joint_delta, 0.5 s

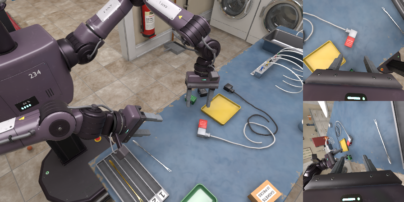R joints 110 12 -97 95 -32 5 -157, 484 230 128, 21 78 -59, -21 -56 -80, 58. L joints -13 125 1 92 -51 44 76, 495 452 70, 23 -26 -94, -65 -76 6, 66. Torso joints 574. Camera 757 0 642, -51 43 -75, 66 75 -2

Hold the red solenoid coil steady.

R410404417351763424490488 L385505563433605550421491
